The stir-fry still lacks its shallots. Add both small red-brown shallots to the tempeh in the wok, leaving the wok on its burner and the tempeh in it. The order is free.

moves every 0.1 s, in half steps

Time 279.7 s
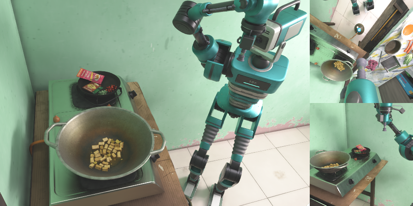C539 R582589428500600500592500461040e542578475

hold
R492504503500506500500
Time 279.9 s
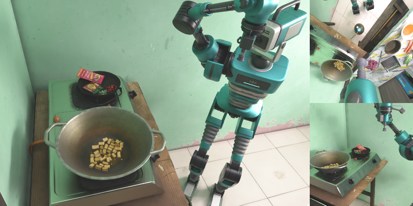C539 R582589428500600500592500461040e542578475

R480512507500514500500
R462524513498530501500
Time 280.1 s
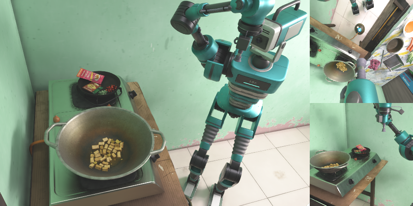C539 R579591429500600500589500454040e540578477

R444536521500548503500
R428544527498560504500
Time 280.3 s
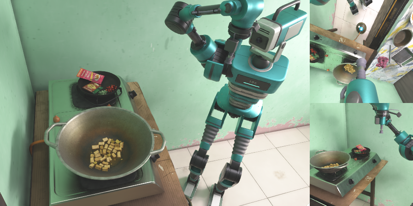C539 R572596432499600499577501436040e535581481

R418550530498568504500
R416554531497572502500e441552545
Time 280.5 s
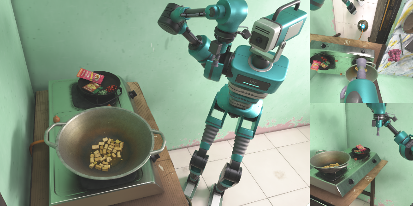C539 R562602436497600499557501418040e529584487

R420552529495572504500e443564537
R423550526495572504500e454560538
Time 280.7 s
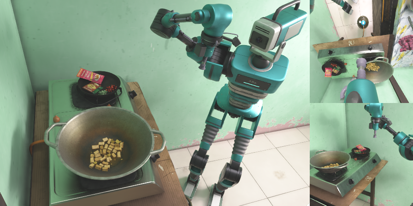C539 R553608439495600498532499405040e523592491

R426550527495574504500
R428550527495574504500
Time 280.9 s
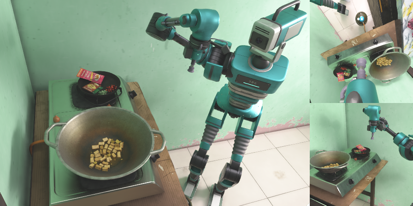C539 R545613442494600498504498400040e518598497

R430548526494572502500
R430546526494572502500
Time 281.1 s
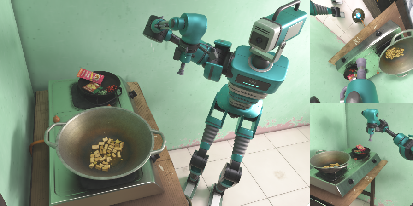C539 R537619445492600497476495403040e516603502

R432546525494572502500
R432546525492572503500
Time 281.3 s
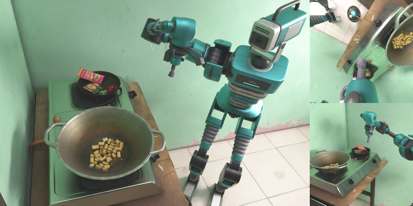C539 R530624448491600497450493414040e514608508

R432548525491572501500
R429548524491572501500e490554537
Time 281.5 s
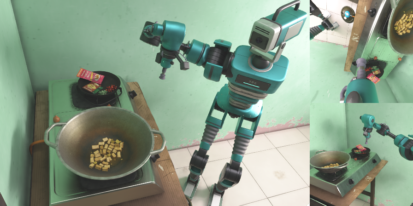C539 R522629451490599496428490431040e512613513

R429546524491572501500e492556533
R428546527490572503500
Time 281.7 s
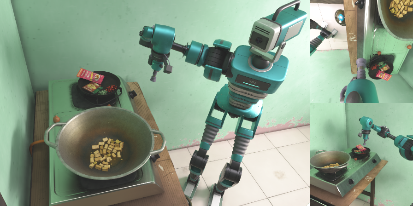C539 R514635454488599496412487454040e511620516

R427548528490572503500
R424550528488570501500
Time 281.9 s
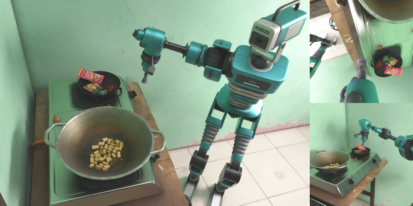C539 R505640457486599495403486481040e512624521

R423550526488570501500
R421554528487572502500
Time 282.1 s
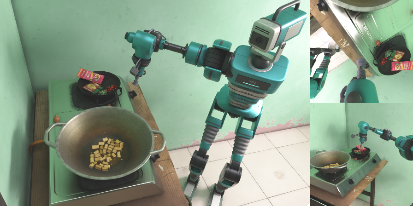C539 R496646460485599495402485509040e512628525

R420558529487570502500
R420560529487568499500
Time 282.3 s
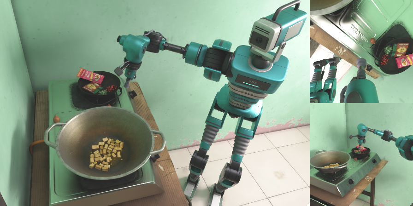C539 R487653463483598494408486536040e513630529

R424564528487564499500
R436562521488552501500
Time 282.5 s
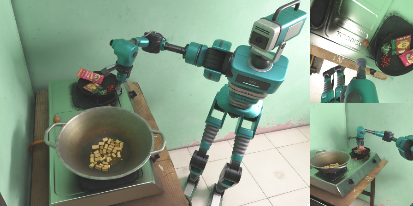C539 R479660467482598494419489557040e514632531

R453558514491540501500
R473546507494526502500
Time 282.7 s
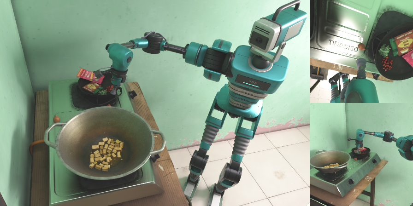C539 R475666468481598494427490568040e515633532

R488532504496514501500
R496518501498506501500
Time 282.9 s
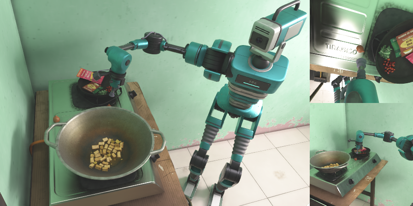C539 R474669468481598493430491571040e515634533

R499506498500502500500
hold
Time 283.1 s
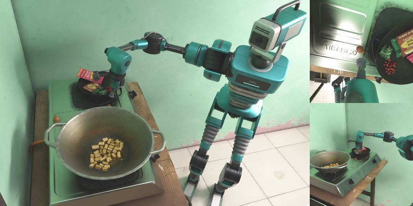C539 R474669468481598493431491572040e515634533

R500500500500500500500
R500500500500500500460
R500502500500504500500
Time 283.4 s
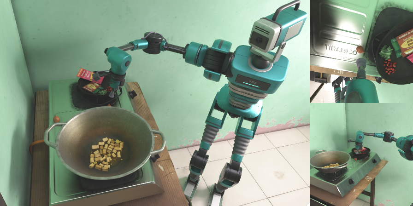C539 R474669468481598493431491572040e515633533

R499508498501508502500
R496518495501516502500
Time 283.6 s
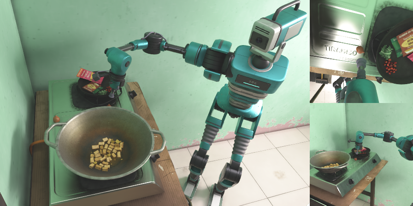C539 R473670468480598494433491574000e515633532

R494528492501524502500
R493538490502524503500
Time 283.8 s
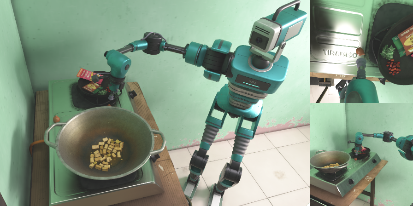C539 R473673467479598497440490580000e514633531

R493542493502518503500
R493540497501510502500
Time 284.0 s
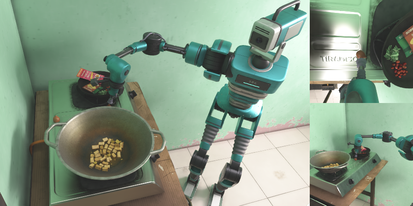C539 R472678466478597499446488584000e514633529

R496534498500504500500
R497526500
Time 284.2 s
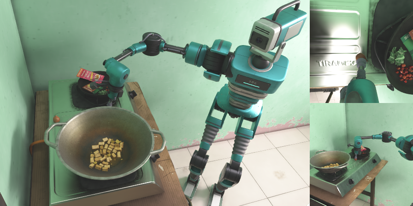C539 R471682466478597500448488585000e513633528

R498516501
R500510500
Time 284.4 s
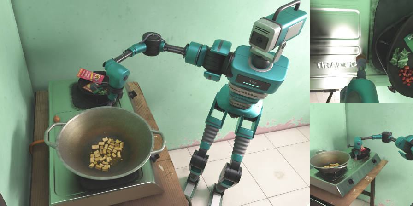C539 R471683466477597500448488585000e513633528

hold
hold
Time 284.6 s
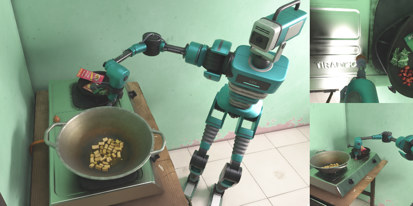C539 R471683466477597500448488585000e513633528

R500494497
R501476492
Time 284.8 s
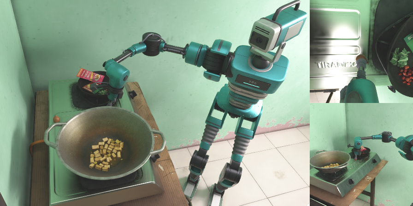C539 R471682466478597500448488585000e513633528

R506446481499496498500
R510422470497494500500
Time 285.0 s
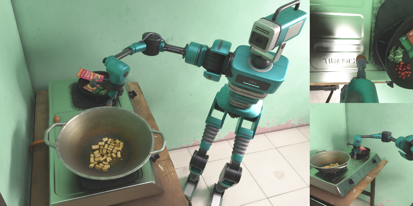C539 R472675463478598499446489584000e513632527

R514410458499492498500
R516408451499490498500
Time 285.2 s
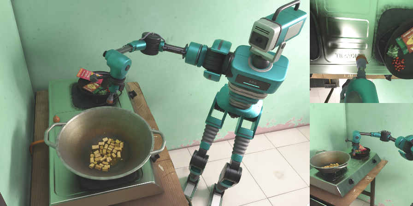C539 R474665458479598497444490582000e512630524

R517410445497490500500e492466451
R518414440496488498500e496460446
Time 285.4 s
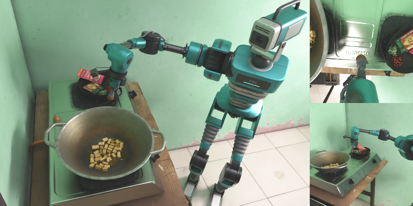C539 R476655452479598495440491580000e511627519

R517422428496486498500e497460438
R516434419496484498500e501462430
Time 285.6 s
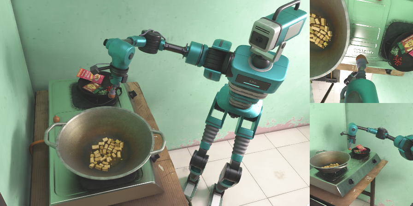C539 R478646443480598493436493576000e510622512

R516462407496482498500e505464422
R516492399494482499500e508478423
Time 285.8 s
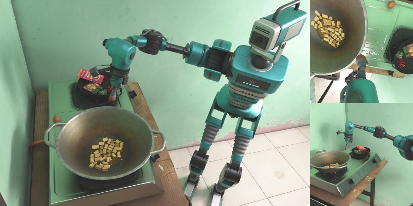C539 R479643432482598490430494572000e511618502

R513518399494482499500
R512540405494486499500
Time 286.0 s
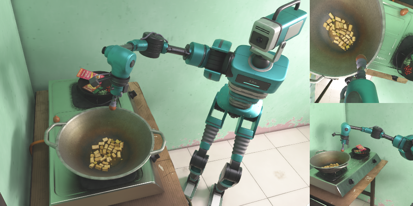C539 R481646421483598488426496567000e512617493

R512554407494488499500
R511560410494490499500
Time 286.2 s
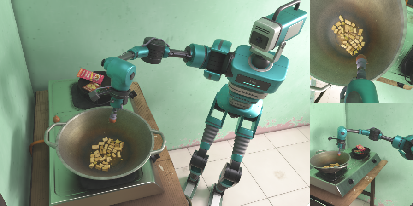C539 R482652411484598485423497564000e514618484

R512564417496492501500
R512566427496492501500
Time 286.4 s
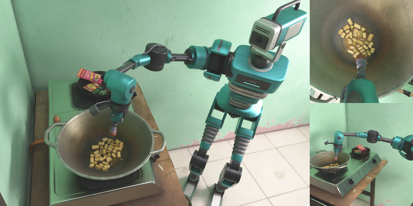C539 R483659402485597484421498562000e516621476

R508562443
R505554459498496501500
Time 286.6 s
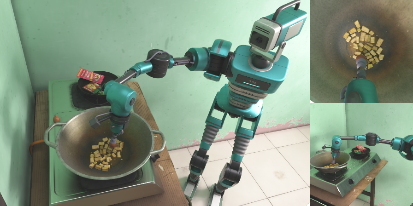C539 R484666396485597483420499560000e519624469

R504540478
R503528490
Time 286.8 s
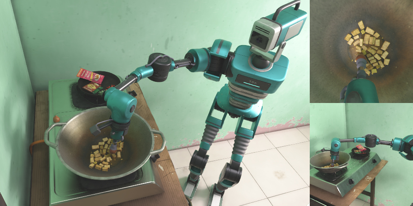C539 R485670394485597482420498560000e520627466

R500514497
hold
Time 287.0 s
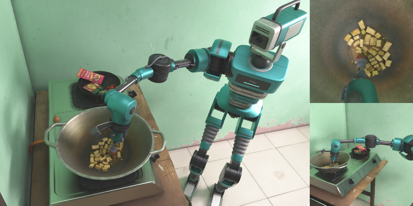C539 R485671394485597482420498560000e520628466

hold
hold
R498500501499500498530
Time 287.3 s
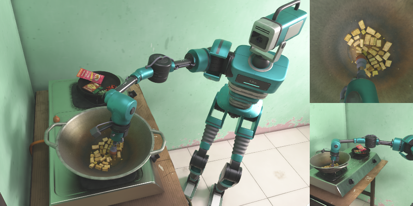C539 R485671394485597482420498560000e520628466

hold
hold
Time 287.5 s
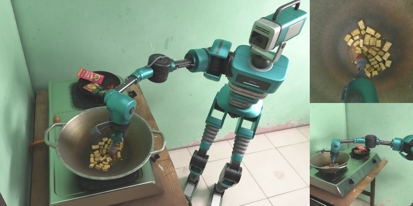C539 R485671394485597482420499560040e520628466

hold
hold
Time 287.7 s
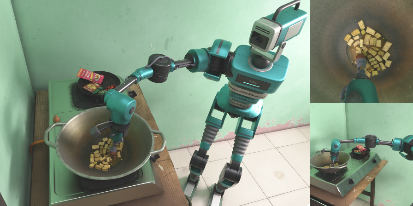C539 R485671394485597482420499560040e520628466

hold
R501494502
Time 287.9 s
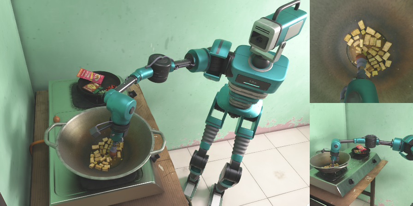C539 R485671394485597482420499560040e520628466

R498486504500500503500
R490476510499500506500
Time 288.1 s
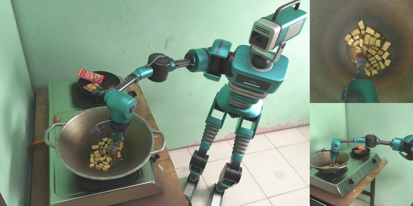C539 R484669394485597482420499560040e520627467

R478468521499502508500
R465460533498502511500
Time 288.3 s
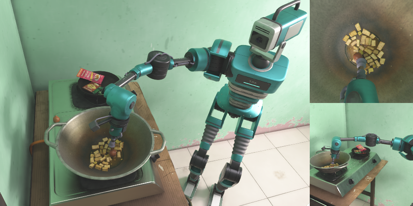C539 R482666397481596481420496560040e519625469

R448454545498502514500
R442452552496502518500
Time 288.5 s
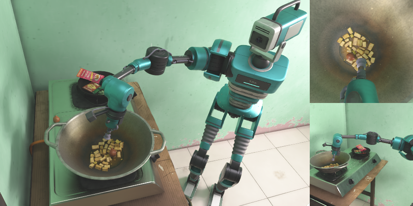C539 R477661401476595480421493561040e517623474

R437454556494504519500
R433458558495504521500
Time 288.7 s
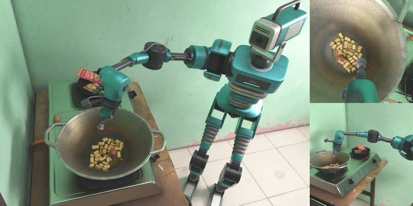C539 R470655408469593479422488562040e514621480

R432460559495504521500
R430464560495504521500
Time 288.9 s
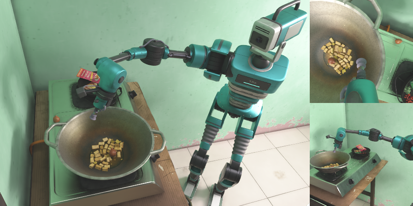C539 R462651415461589477425483563040e513620486

R431468562496502522500
R430474563495502521500
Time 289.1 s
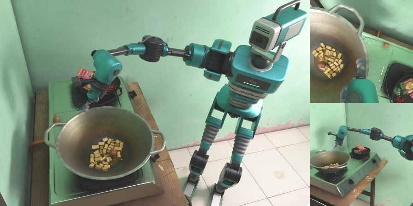C539 R454647422454585476427478564040e512619491

R428480564494504519500
R428488564495504516500
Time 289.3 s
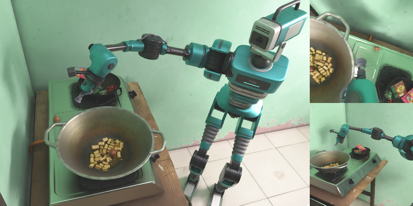C539 R446645429447581475429474566040e511620496

R431492562498502514500
R437498556498502511500
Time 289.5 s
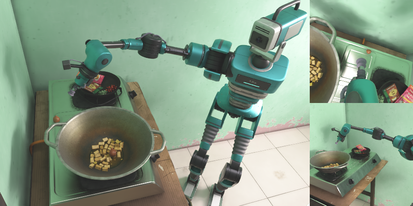C539 R439644436443578475431471567040e511621499

R447500546497502507500
R461502535498500504500
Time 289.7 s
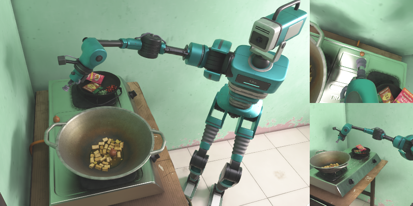C539 R433644442441576475432470567040e510621500

R475500523500500503500
R485500513
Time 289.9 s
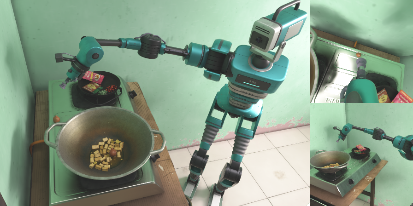C539 R430644444440576474433470567040e510622500

hold
hold
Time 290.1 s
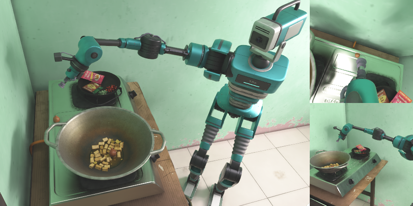C539 R429644445440576474433469567040e510622500

hold
R500502500
R500512500e498508501
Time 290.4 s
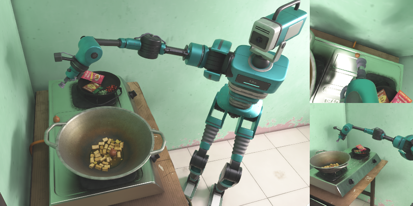C539 R429644445440576474433469567040e510622500

R499526498e497526500
R499540498e496546501
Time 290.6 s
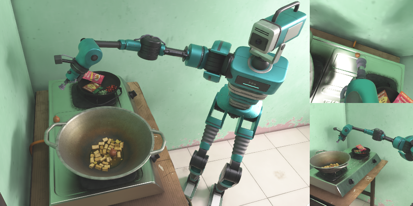C539 R429648445440576475433469567040e510625500

R502546499500500500500e495556504
R500552500e495560504
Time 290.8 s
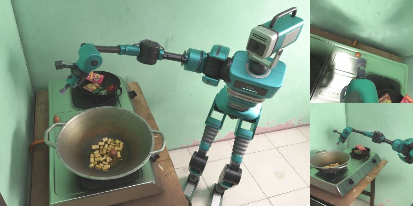C539 R429653445440576475433469567040e509631500

R500552500e495558504
R500546500e497554502
